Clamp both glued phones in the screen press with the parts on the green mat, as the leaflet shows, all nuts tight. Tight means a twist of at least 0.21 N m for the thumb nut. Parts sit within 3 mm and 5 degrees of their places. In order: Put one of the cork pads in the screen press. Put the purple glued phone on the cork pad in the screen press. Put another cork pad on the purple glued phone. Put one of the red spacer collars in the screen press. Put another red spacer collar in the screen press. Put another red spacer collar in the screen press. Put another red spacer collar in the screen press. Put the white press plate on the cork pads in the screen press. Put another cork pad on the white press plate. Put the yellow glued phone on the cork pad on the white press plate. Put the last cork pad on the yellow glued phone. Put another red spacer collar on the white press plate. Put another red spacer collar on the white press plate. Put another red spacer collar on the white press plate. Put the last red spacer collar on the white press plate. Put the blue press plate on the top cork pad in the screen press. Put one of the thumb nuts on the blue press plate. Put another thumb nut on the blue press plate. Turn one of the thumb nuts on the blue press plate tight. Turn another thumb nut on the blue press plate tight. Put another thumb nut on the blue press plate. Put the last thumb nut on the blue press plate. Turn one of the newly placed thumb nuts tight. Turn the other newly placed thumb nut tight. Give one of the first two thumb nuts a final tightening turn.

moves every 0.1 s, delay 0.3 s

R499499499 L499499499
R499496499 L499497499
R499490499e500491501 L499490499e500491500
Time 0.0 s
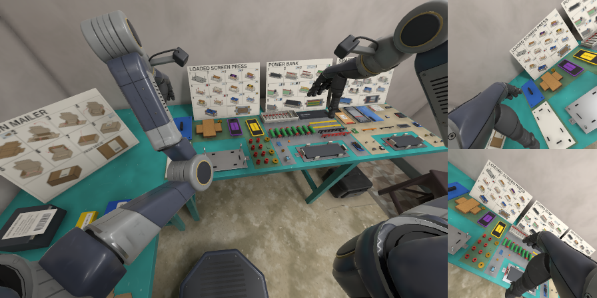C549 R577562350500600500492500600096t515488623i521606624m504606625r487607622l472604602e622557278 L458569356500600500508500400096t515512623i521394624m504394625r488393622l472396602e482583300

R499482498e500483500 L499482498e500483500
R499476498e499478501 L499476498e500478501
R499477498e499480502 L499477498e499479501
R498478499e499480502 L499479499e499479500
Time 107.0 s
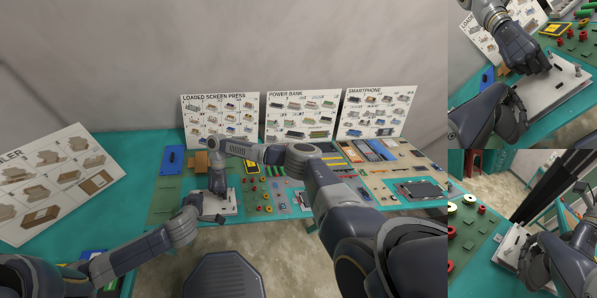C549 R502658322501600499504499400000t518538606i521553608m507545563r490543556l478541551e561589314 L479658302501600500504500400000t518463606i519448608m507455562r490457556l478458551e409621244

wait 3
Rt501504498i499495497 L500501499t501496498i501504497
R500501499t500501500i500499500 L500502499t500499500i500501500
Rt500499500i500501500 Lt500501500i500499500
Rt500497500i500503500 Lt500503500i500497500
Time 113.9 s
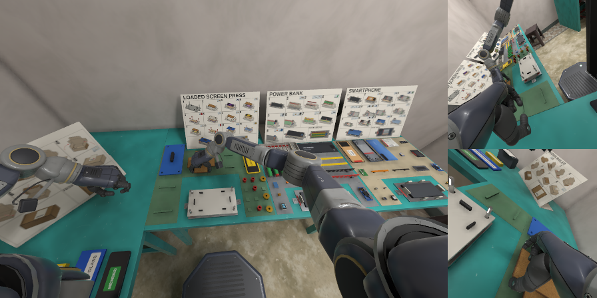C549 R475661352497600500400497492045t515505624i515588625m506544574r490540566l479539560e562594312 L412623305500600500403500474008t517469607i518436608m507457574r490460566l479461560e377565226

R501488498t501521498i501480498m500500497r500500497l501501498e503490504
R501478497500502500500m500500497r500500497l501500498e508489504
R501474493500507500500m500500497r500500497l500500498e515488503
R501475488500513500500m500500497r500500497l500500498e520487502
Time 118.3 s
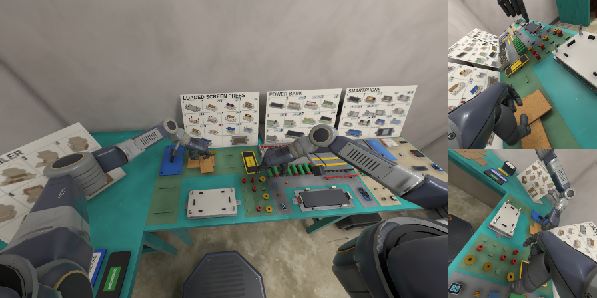C549 R550629329499600500400499509055t515499624i515595625m506543574r491540566l479539559e624575269 L476652364500600499401500486008t517469607i518436608m507457574r490460566l479461560e412581298

L504501504
hold
hold
hold
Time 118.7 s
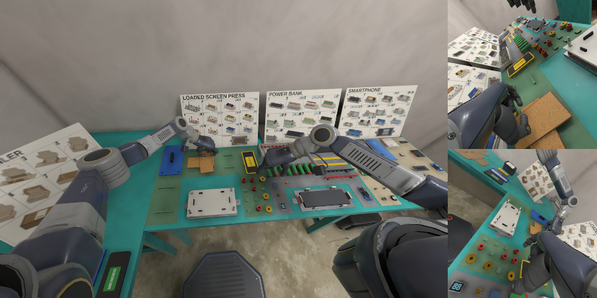C549 R550629329499600500400499509055t515499624i515595625m506543574r491540566l479539559e624575269 L483654370500600500401500488008t517469607i518436608m507457574r490460566l479461560e425583303

hold
hold
R498499499 L497499499
hold
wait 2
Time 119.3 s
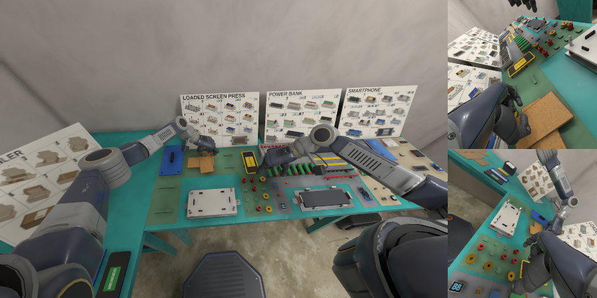C549 R550629329499600500400499509055t515499624i515595625m506543574r491540566l479539559e624575269 L483655371500600500401500487008t517469607i518436608m507457574r490460566l479461560e426583303

R499500499 Lt499508500i498492500
Lt498514502i497484502
Lt497517509i498481511
Lt497516511
Lt498510509i500493507
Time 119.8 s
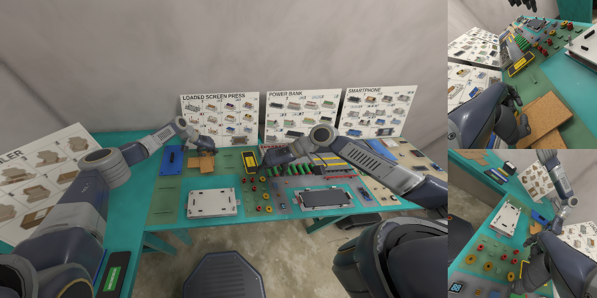C549 R550629329499600500400499509055t515499624i515595625m506543574r491540566l479539559e624575269 L483654371500600500401500487010t517471607i518435608m507457574r490460566l479461560e425583303

Li500497503
Lt499502502
Lt501501501
hold
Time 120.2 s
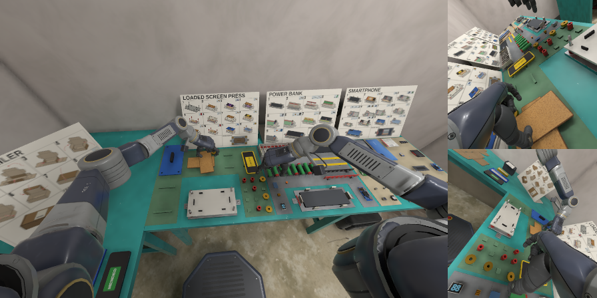C549 R550629329499600500400499509055t515499624i515595625m506543574r491540566l479539559e624575269 L483654371500600500401500487040t514491618i515415619m507457574r490460566l479461560e425583303

hold
L497506495500499500500i500500499
L494513491500498500500
L493516491500498500500
L495515494e500506498
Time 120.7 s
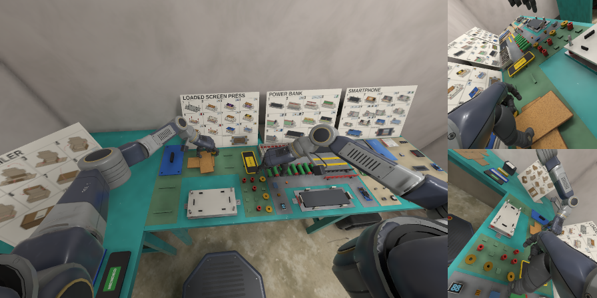C549 R550629329499600500400499509055t515499624i515595625m506543574r491540566l479539559e624575269 L483654371500600500401500487043t514493620i515413621m507457574r490460566l479461560e425583303

L498511497500499500500
L498513497
hold
Lt502502500
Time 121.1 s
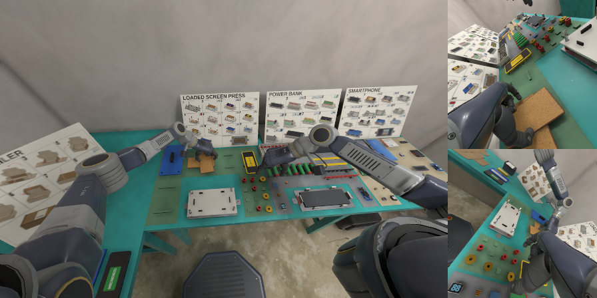C549 R550629329499600500400499509055t515499624i515595625m506543574r491540566l479539559e624575270 L481659369500600501401500485043t514492619i515413620m507457574r490460566l479461560e423585302

hold
Lt502503501
hold
L499508497t502503502
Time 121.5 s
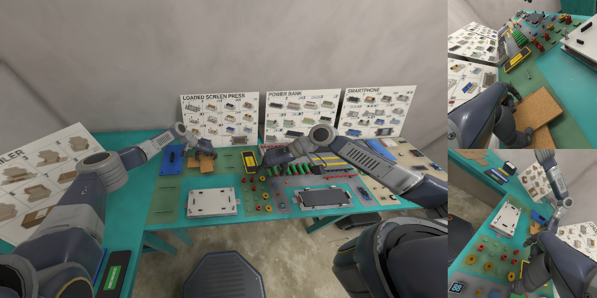C549 R550629330499600500400499509055t515499624i515595625m506543574r491540566l479539559e624575271 L480660370498600501401498484042t514492619i515413620m507457574r490460566l479461560e423585303

L499506497
L498504497
L498504497
L498503497
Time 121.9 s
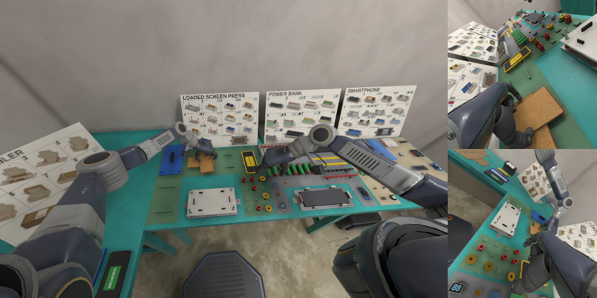C549 R550629329499600500400499509055t515499624i515595625m506543574r491540566l479539559e624575271 L480660370498600501401498484043t514493619i515413620m507457574r490460566l479461560e423585303

Lt502503501
L498502497
hold
hold
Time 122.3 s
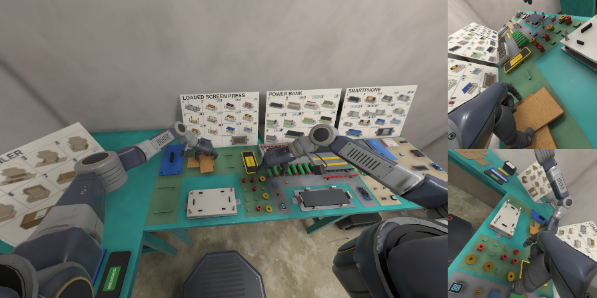C549 R550629329499600500400499509055t515499624i515595625m506543574r491540566l479539559e624575270 L480659369499600500401499484043t514493619i515413620m507457574r490460566l479461560e423585302

Lt502499498i500504494
Lt501495494i500505493
Lt499499499i500505492
Lt499498500i500501500
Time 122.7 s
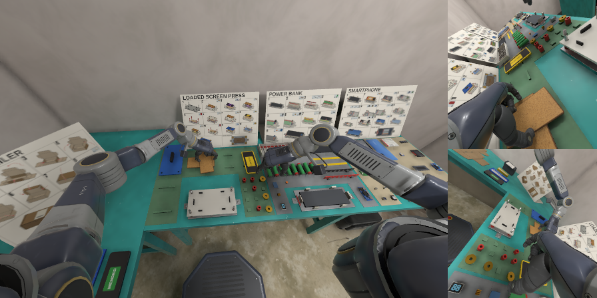C549 R550629329499600500400499509055t515499624i515595625m506543574r491540566l479539559e624575270 L480660368499600500401499485044t516494620i515414620m507457574r490460566l479461560e422585302

Lt499495499i500504500m500500499r500500499l500500499
Lt500490497i500507500m500500497r500500497l501500497
Lt501489497i501508498
Lm500500497r500500497l501499497
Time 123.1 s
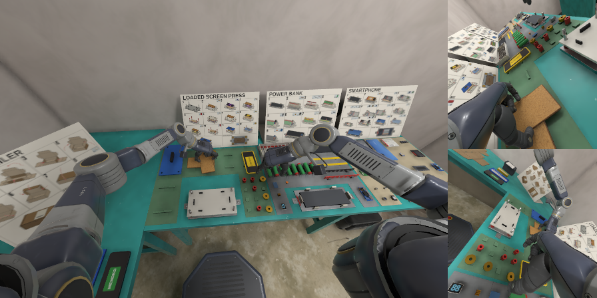C549 R550629329499600500400499509055t515499624i515595625m506543574r491540566l479539559e624575269 L480660368500600500401500484039t515491618i515419613m507457574r490460566l479461560e422586301

Lt500505497i500495497m499500503r500500503l500500502
Lt499506498i499494500r500500503
L500500499t500503499i500498499m500500501r500500501l500500502
L500501499t500502499i500499500m500500501r500500501l500500501
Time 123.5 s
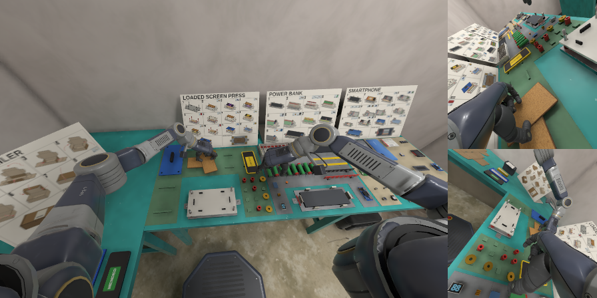C549 R550629329499600500400499509055t515499624i515595625m506543574r491540566l479539559e624575269 L480660368500600500401500484023t516480614i516427612m507456571r490460563l479460556e422586301

L499502499t500498499i500502499m500500499r500500499l500500499
Lt500500496i500498499m500500501r500500501l500500501
L500500498t500499499i500500499
Lt500496499i500503499m500500498r500499498l500500499
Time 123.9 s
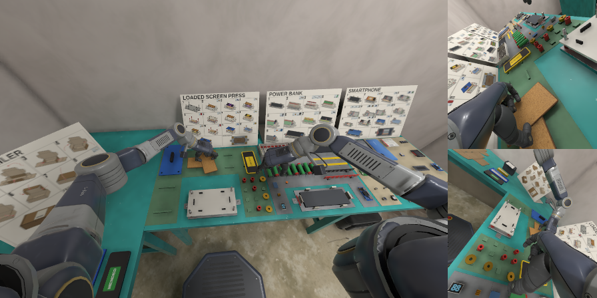C549 R550629329499600500400499509055t515499624i515595625m506543574r491540566l479539559e624575269 L480661368500600500401500484031t516486612i516422610m506457574r490460565l479461559e423586301

Lt500501498i500499499m500500501r500500501l500500501
Lt500505503i500493507m500500501r500500501l500500501
L499499499t500510511i499485517l500500501
Lt498513515i499488515
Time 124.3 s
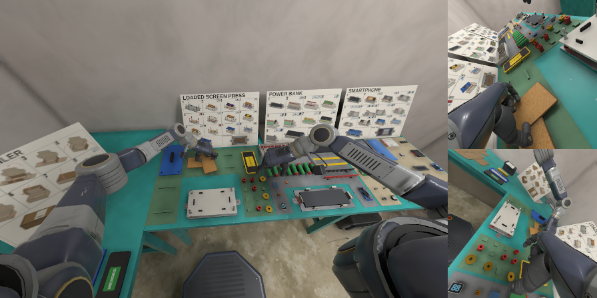C549 R550629329499600500400499509055t515499624i515595625m506543574r491540566l479539559e624575269 L480661368500600500401500484028t515483610i516424609m506457573r490459565l479461559e423586301

Lt500510511i500493507
Lt500504504
Lt499505501
Lt499506500
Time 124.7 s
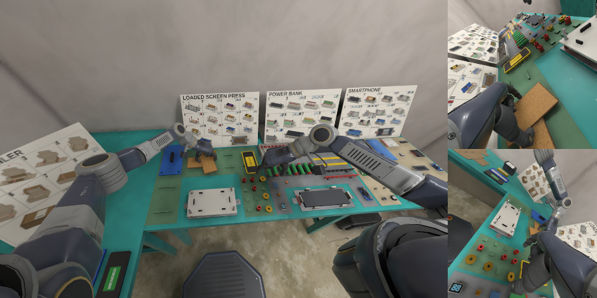C549 R550629329499600500400499509055t515499624i515595625m506543574r491540566l479539559e624575270 L481660369500600500401500484046t515493622i515408625m506457574r490460566l478461560e423586302

Lt501507499
hold
Lt500507499
Lt500506499
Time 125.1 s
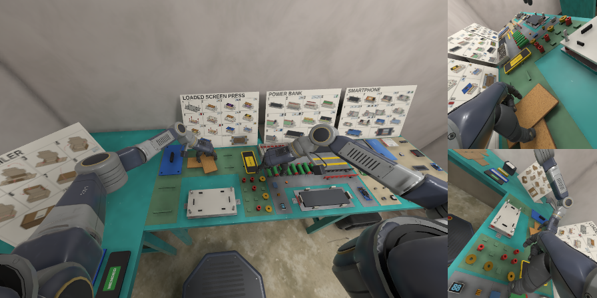C549 R549629329499600500400499509055t515499624i515595625m506543574r491540566l479539559e624575270 L481660369499600500401499484047t515494625i515408625m506457575r490460566l478461560e423585302

L499498499500500500500
L498493499500500499500
L498487498t499500501
L497484498t499498501
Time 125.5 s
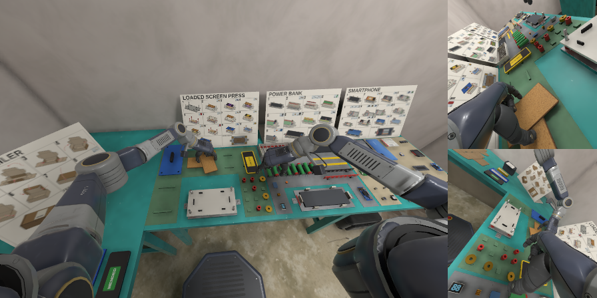C549 R549629329499600500400499509055t515499624i515595625m506543574r491540566l479539559e624575270 L481660369499600500401499484051t516498624i515408625m506457575r490460566l478461560e423585302

L499484498
L500488498t500498500
L500493499
hold
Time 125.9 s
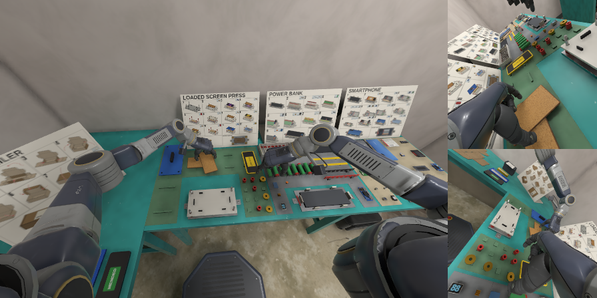C549 R550629329499600500400499509055t515499624i515595625m506543574r491540566l479539559e624575269 L480655368500600500401500484053t515500624i515408625m506457575r490460566l478461560e421584301

hold
hold
hold
hold
hold
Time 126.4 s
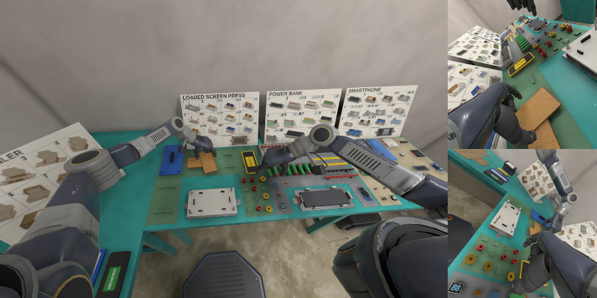C549 R550629329499600500400499509055t515499624i515595625m506543574r491540566l479539559e624575269 L480652368500600500401500484051t515498624i515408625m506457575r490460566l478461560e419582301

L499502499
L499504499
L500504499
L500503499
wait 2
L499499499
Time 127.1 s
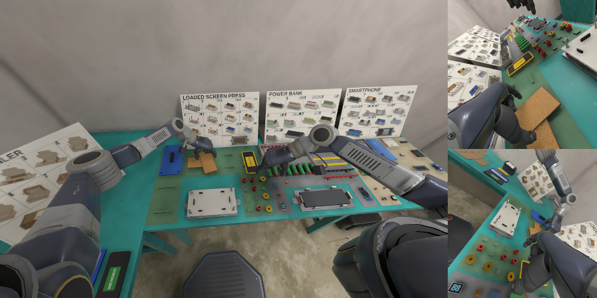C549 R550629329499600500400499509055t515499624i515595625m506543574r491540566l479539559e624575269 L480654368500600500401500484051t515498624i515408625m506457575r490460566l478461560e420583301

hold
Lt500498499i500503498
Lt500495495i500505495
Lt500495497i500504498
Lt500494500i500504502m500500499r500500499l500500499
Lt502500499i500500498m500500499r499500500
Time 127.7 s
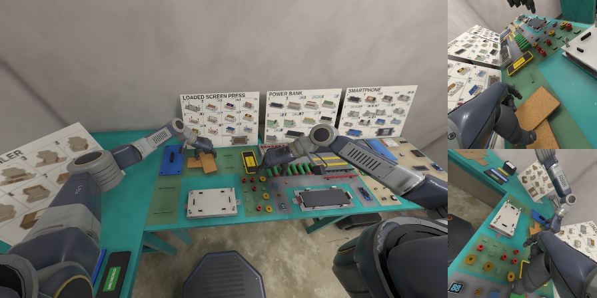C549 R550629329499600500400499509055t515499624i515595625m506543574r491540566l479539559e624575269 L480654368500600500401500484048t515497623i515410624m506457575r490460566l478461560e420583301

Lt500501498m501500500
Lt501502498m500500501l501500500
Lt499501499i500499499
hold
